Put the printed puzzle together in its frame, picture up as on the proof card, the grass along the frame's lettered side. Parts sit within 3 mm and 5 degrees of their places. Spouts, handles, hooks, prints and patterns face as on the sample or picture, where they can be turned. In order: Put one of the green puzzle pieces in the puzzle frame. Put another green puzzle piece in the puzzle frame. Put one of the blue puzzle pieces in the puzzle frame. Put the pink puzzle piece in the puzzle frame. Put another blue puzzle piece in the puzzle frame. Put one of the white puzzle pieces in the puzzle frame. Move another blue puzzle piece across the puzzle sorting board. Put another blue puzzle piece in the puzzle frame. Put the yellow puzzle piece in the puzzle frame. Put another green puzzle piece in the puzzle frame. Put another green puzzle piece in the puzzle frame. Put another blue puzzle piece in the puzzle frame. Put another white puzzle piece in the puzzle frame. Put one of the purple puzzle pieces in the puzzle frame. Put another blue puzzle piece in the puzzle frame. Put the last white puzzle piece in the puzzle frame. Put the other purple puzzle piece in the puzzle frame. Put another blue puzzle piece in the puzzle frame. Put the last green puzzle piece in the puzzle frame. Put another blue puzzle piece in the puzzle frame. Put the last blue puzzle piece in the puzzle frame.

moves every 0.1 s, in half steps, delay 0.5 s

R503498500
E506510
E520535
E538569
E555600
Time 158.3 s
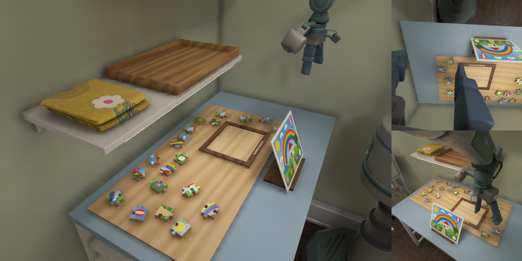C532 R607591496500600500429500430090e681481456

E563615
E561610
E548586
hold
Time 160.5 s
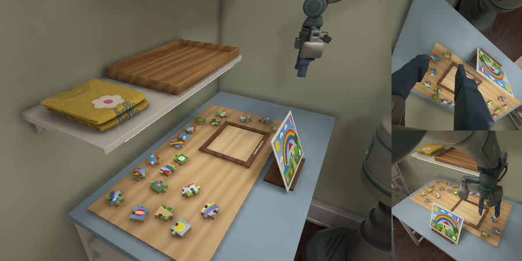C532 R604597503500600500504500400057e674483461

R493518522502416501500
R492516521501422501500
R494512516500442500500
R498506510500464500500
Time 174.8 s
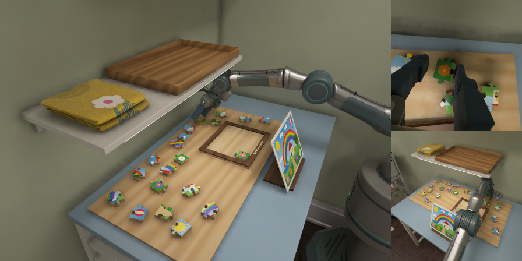C532 R508664543467588535572500570057e617599482

hold
hold
R506496500500498500460
R504496499500498500460
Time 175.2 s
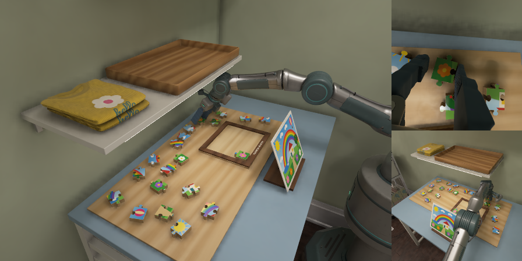C532 R508667543467588535572500570057e616600482

R504496499500500500460
R504498499500500500460
R504498499500500500490
R503498500500500500490
R503494500501500501490
R503486500
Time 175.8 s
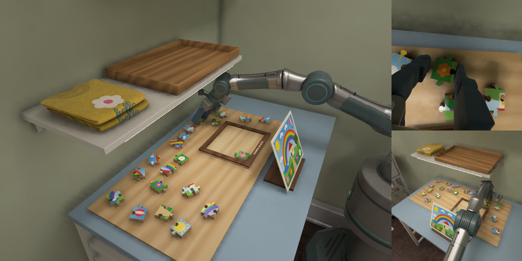C532 R508667543467588534571500570044e616600482

R503472500
R503460500
R506464494496508504500
R510478487490522513500
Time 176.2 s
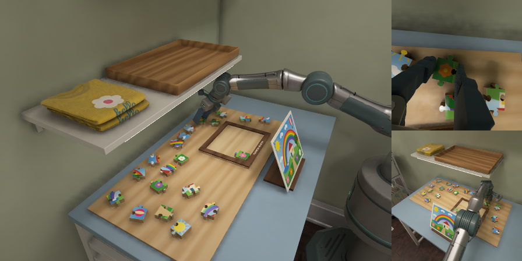C532 R508667543467588535571499570044e616600482

R518490476484538520500
R524494465473554527500
R528492458464566529500
R529492456458572529500
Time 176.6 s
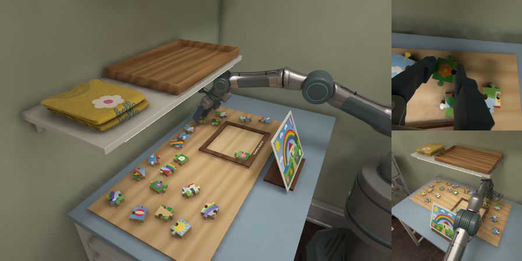C532 R508661543466587535572501569044e617598481

R529492454457572527500
R529490455455572523500
R528490455455572520500
R529490454452572519500
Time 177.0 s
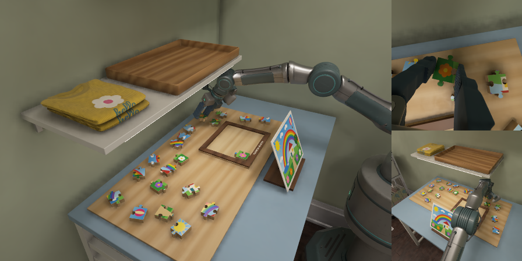C532 R512660537463587532590525537044e622586478

R529492453453574517500
R529490453451574514500
R529490453453574512500
R530490455453574509500
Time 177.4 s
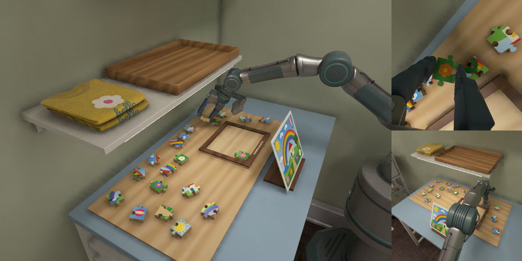C532 R517658527462589525587544478044e627577475

R529490454452574506500
R529490454451574502500
R529490454452574501500
R530492454453576499500
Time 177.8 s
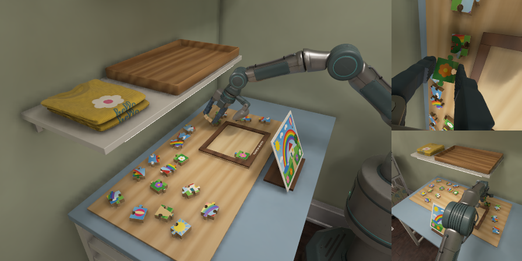C532 R522657519462591516561538430044e631570473

R530492454454576496500
R530494453453576492500
R529492453454576490500
R528494455455576487500
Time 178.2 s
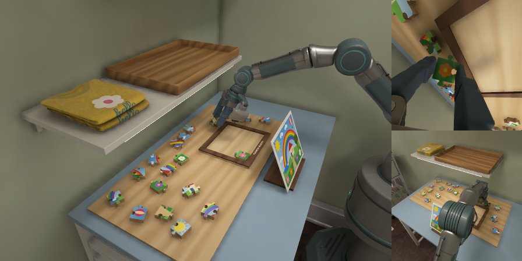C532 R528656508464593503506505400044e635566471

R530494454454574485500
R530496455456574483500
R530498455457576479500
R527498453457576478500
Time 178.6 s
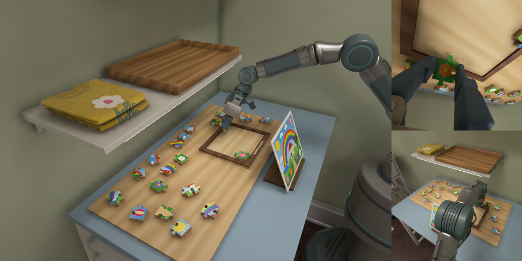C532 R533655498466594491452475416044e638562470

R528498453457574474500
R528500454458574473500
R529506456460572472500
R526508458462570470500
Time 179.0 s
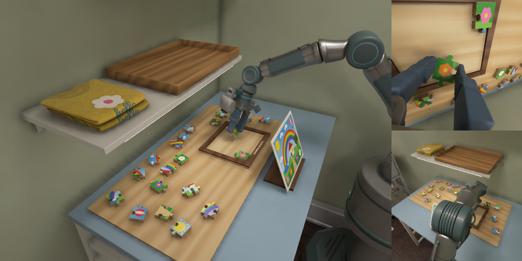C532 R539655489469593479414463464044e641560469

R521510466467556473500
R516510476479538479500
R510506489489520490500
R506500494
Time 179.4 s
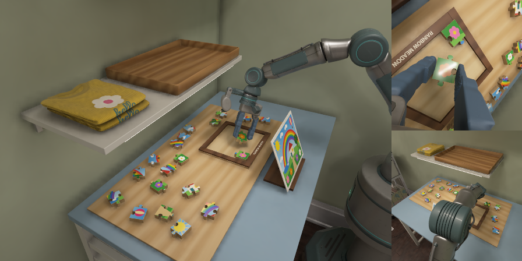C532 R544655480472590468404476516044e643558468

hold
R503496501500500500500
hold
hold
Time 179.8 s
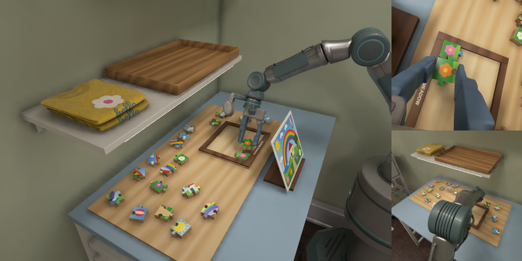C532 R547658474474588460415499553044e643558468

hold
hold
R501498502
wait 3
R503504498
R502510496
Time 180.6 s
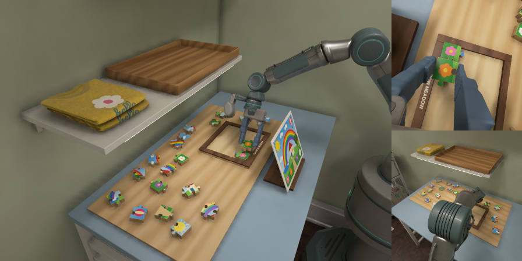C532 R547658474474588460415500553044e643558468

R501512497
R500506500
R502502499
R503498498
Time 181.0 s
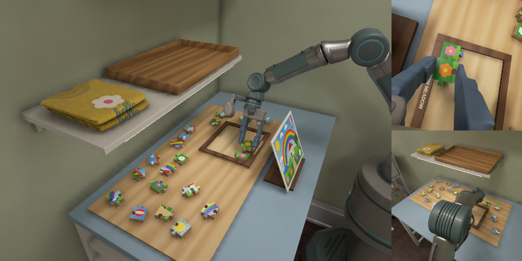C532 R547659474474588460415500553044e642558468

R506498498
R506498501
R504502502
R501508502
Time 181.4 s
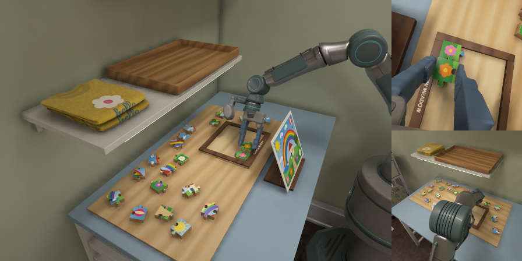C532 R547661473474588459415500553044e641559468

R501510502
R500508500
R502506499
R502504499
